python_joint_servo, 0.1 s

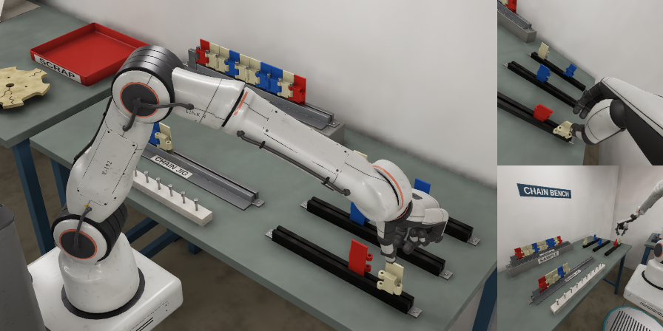R joints 61 19 99 31 58 -102, 464 -447 151, 5 1 -100, 100 -3 5, 22, tips 21 45 176, 34 88 178, 9 88 178, -14 58 93, -31 55 84. Torso joints 516. Base. Camera -471 -874 1097, 60 53 -60, 65 -76 -2
arm.servo_j([1.066, 0.335, 1.735, 0.544, 1.013, -1.782])
arm.gripper.move(0.022)
arm.move_thumb(0.021, 0.045, 0.176)
arm.move_index(0.034, 0.088, 0.178)
arm.move_middle(0.009, 0.088, 0.178)
arm.move_ring(-0.014, 0.058, 0.093)
arm.move_little(-0.031, 0.055, 0.084)
torso.move(0.516)
base.move(0.000, 0.000, 0.000)

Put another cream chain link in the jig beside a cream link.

arm.servo_j([1.067, 0.338, 1.738, 0.549, 1.002, -1.787])
arm.gripper.move(0.021)
arm.move_little(-0.030, 0.055, 0.084)
